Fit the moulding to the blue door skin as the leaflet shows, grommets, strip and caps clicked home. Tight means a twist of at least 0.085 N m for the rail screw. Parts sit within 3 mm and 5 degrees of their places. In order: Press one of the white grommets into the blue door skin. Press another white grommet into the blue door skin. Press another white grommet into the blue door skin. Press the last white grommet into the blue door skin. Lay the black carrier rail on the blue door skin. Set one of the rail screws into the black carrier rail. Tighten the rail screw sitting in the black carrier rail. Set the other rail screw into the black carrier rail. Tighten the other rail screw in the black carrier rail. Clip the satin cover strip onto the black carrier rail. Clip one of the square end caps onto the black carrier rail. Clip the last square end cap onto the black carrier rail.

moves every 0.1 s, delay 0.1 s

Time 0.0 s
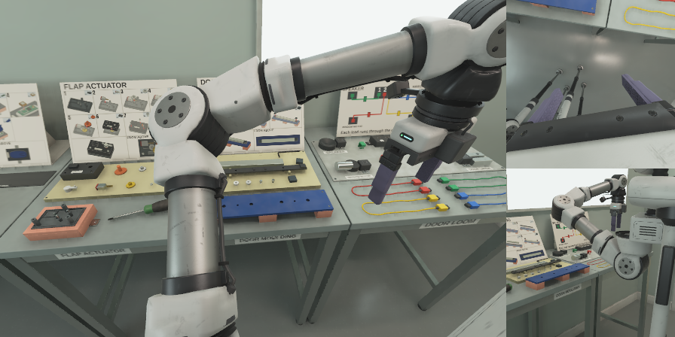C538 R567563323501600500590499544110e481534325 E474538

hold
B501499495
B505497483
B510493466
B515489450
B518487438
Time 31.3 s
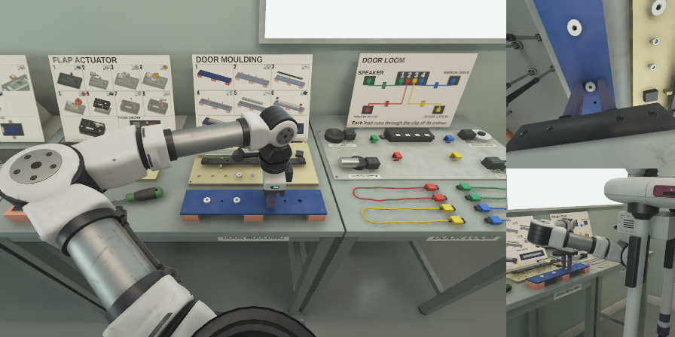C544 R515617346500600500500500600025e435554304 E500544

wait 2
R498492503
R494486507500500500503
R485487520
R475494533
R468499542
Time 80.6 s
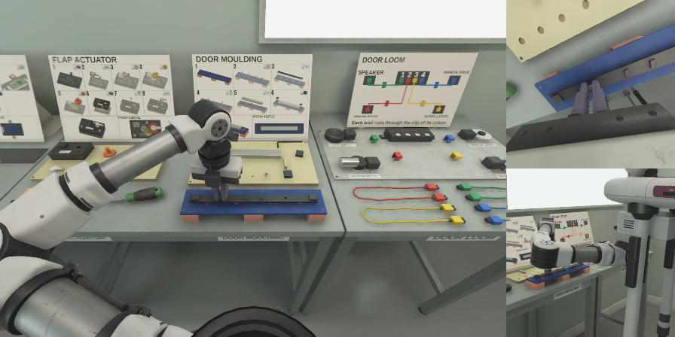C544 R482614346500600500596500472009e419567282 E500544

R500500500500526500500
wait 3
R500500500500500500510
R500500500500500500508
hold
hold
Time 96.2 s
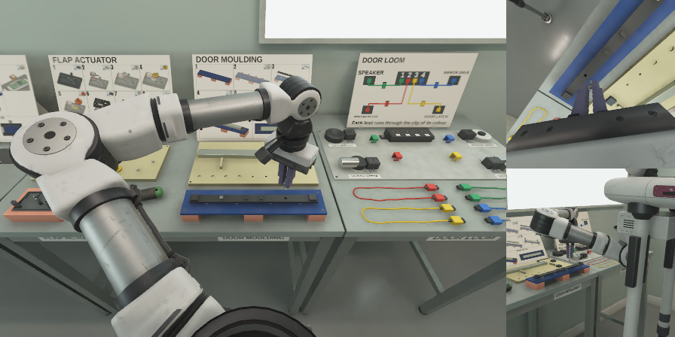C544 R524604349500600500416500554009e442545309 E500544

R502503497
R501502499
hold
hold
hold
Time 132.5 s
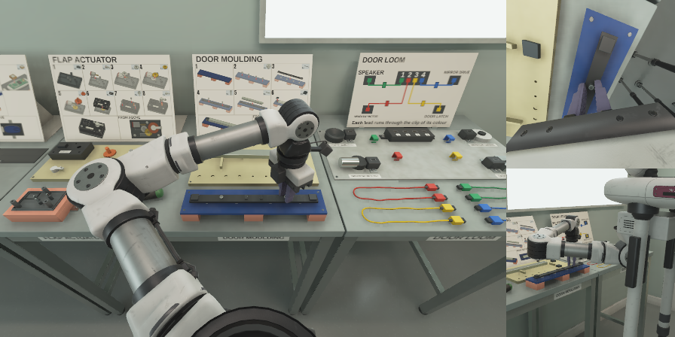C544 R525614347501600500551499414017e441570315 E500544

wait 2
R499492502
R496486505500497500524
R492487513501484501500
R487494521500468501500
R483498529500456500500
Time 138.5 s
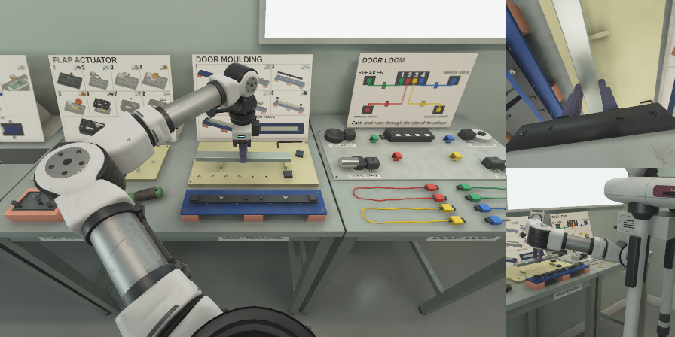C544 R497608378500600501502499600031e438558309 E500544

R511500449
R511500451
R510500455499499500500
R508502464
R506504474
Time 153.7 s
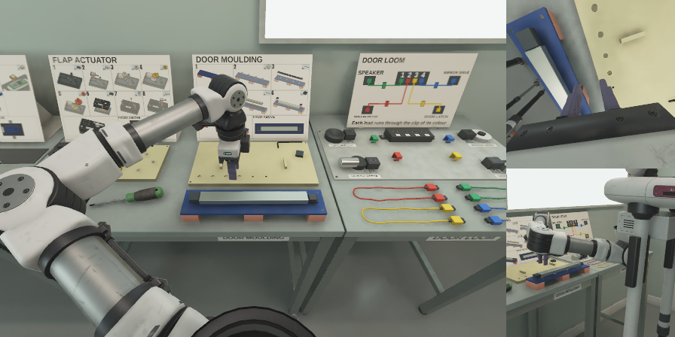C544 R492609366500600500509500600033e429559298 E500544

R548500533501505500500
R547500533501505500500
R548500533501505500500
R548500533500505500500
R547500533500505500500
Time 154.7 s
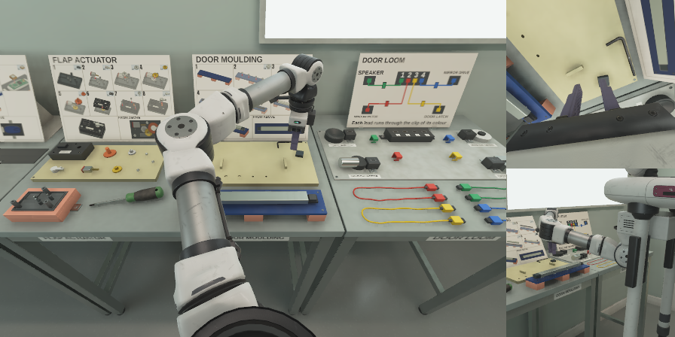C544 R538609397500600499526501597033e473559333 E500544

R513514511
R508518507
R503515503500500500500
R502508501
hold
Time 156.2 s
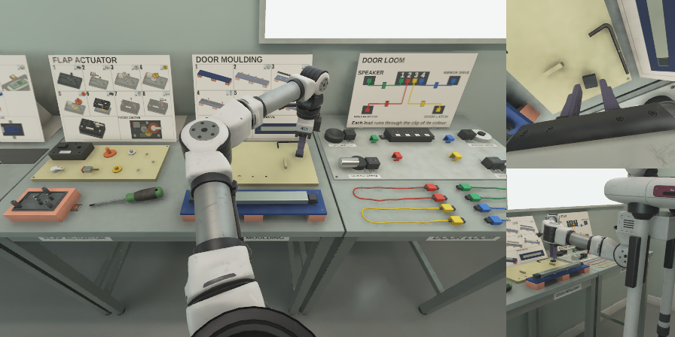C544 R544618402500600500527500596033e481564336 E500544

R500511500
R500506500
hold
hold
R500500500500500500467
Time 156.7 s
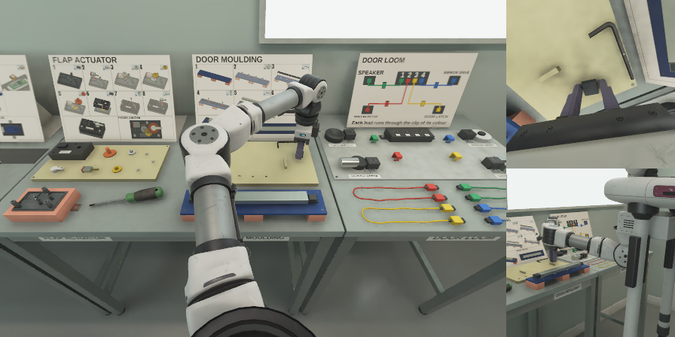C544 R543623402500600500527500596033e480566336 E500544

hold
hold
hold
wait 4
R500492500
R500483499
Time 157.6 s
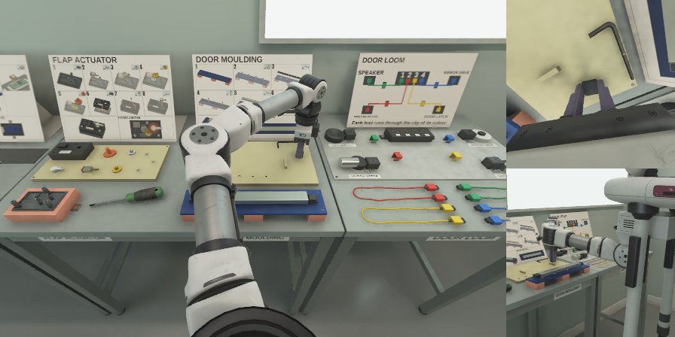C544 R543623402500600500527500596025e480566336 E500544

R500474495
R500470490
R499472481500498500500
R499478471500496500500
R499488460500493500500
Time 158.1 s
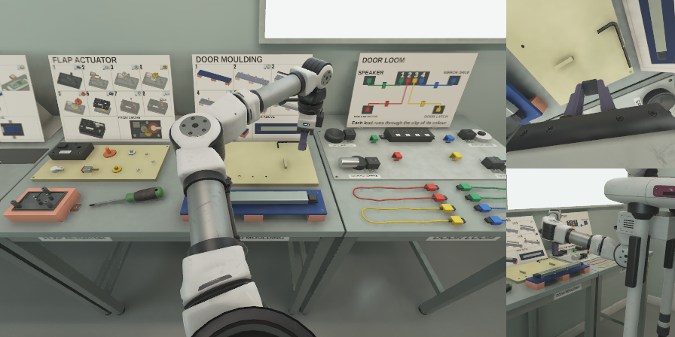C544 R543610396500600500525500597025e478560335 E500544

R500494452499492500500
R499499447499492500500
R499500446499492500500e474498488
R499500446499492500500
R499500447499492500500
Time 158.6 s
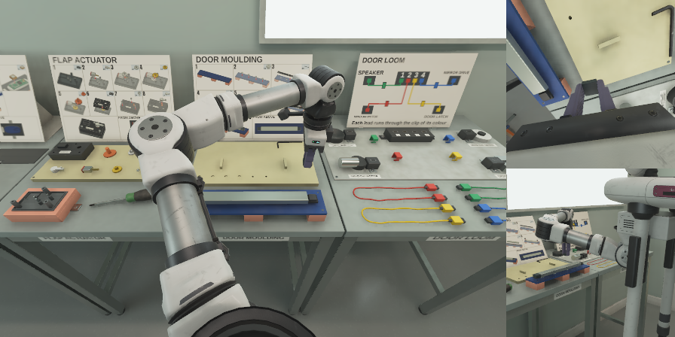C544 R543608371500600501512499599025e464556329 E500544

R500500449500493500500
R500500453500493500500
R500502462499495500500
R500503474499496500500
R500504486
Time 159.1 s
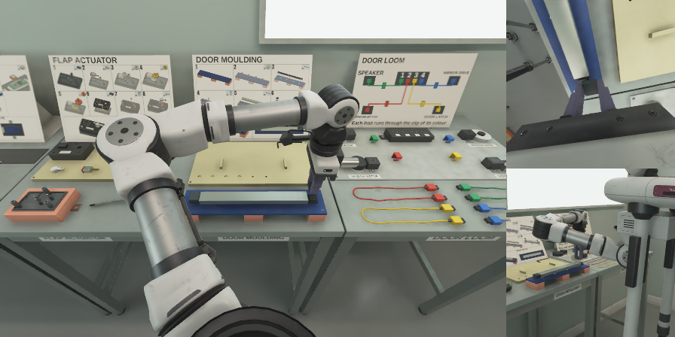C544 R543608349500600501501499600025e456554323 E500544

R500504494
hold
hold
hold
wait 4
R500504500
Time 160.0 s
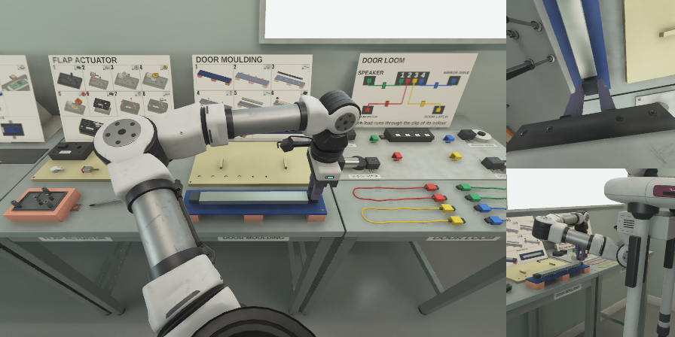C544 R543609346500600500500500600025e455554323 E500544

R500507500
R500509500
R500509500
R500509500
R500509500
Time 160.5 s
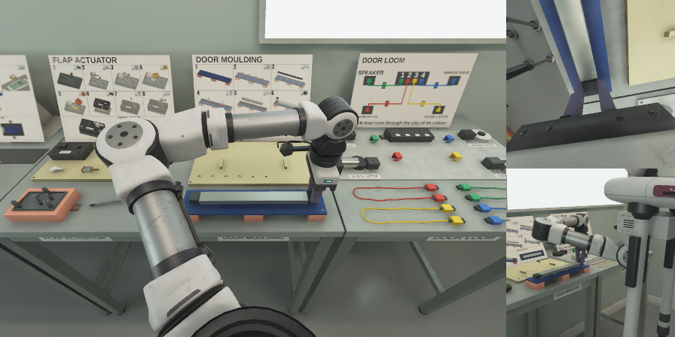C544 R543613346500600500500500600025e455555323 E500544

R500508500
R500509500
hold
hold
R500504500
R500501500
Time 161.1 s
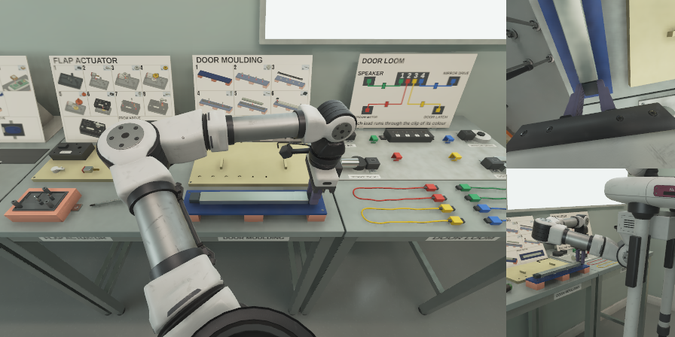C544 R543614347501600500500500600025e455556324 E500544

R500499500
R500498500
hold
hold
R500499500
R500501500500500501510
R500501500500500501508
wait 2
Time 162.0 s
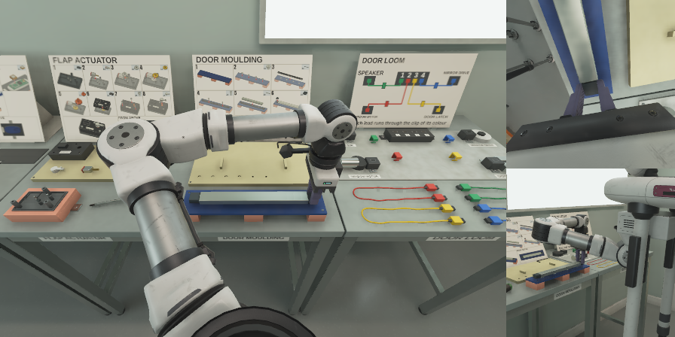C544 R543614346500600500500500600025e455556323 E500544

hold
hold
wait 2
R500491500
R499481500
R497470500
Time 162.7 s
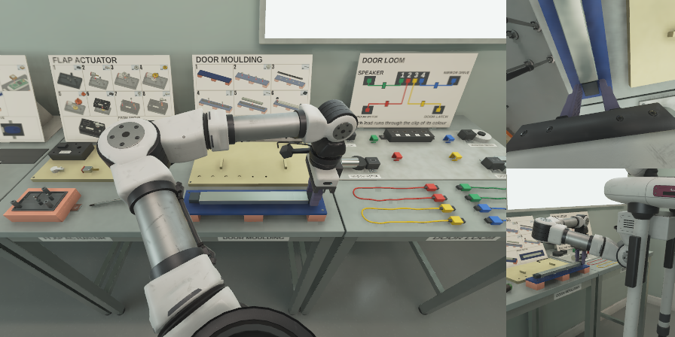C544 R543613346500600500500500600033e455555323 E500544

R492467500500500499527
R482467500
R470471500500500500500
R458476500
R450479500
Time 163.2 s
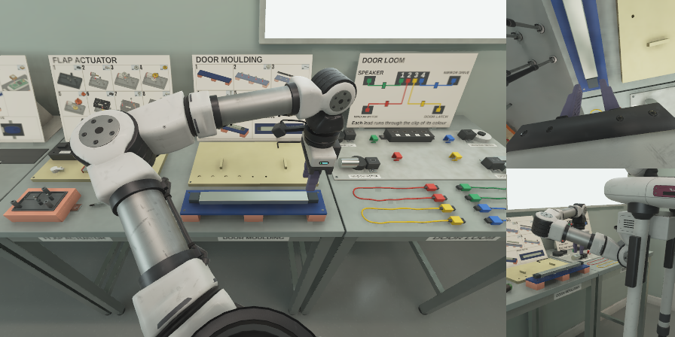C544 R536598346500600500500500600033e450549318 E500544

R446482500
R447483500
R456486500e476493467
R466489500e484486471
R479493500
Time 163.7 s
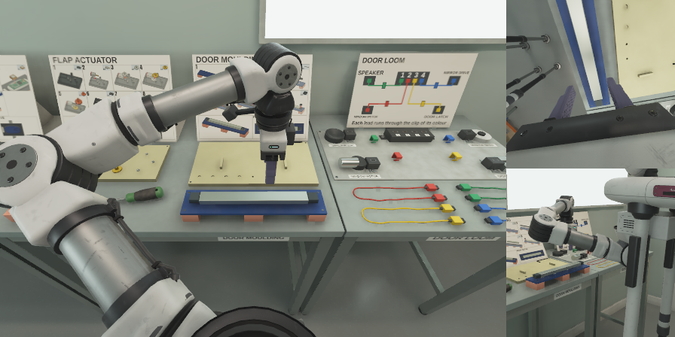C544 R511588346500600500500500600060e434548301 E500544

R490496500
R497499500
hold
hold
hold
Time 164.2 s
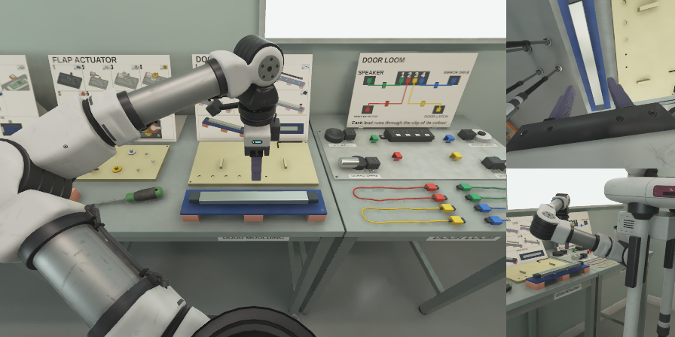C544 R505586346500600500500500600060e431546296 E500544

hold
hold
hold
hold
hold
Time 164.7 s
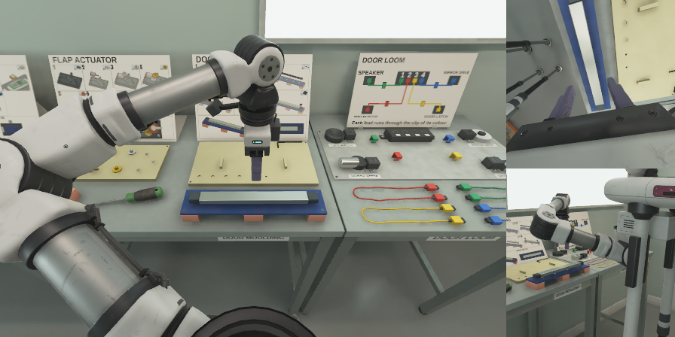C544 R505586346500600500500500600060e432546296 E500544

done
